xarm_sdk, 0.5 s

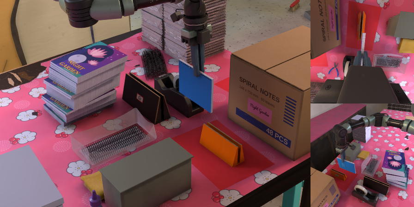R 218 477 246, 7 7 -100, 71 -70 0, 6. Camera 1457 596 940, -82 -17 -54, -17 98 -4
arm.set_servo_cartesian([217.7, 477.5, 246.4, 180.0, -5.5, 45.2])
arm.set_gripper_position(67)

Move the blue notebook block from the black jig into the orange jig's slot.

arm.set_servo_cartesian([276.2, 553.7, 221.8, 180.0, -6.1, 45.2])
arm.set_gripper_position(0)
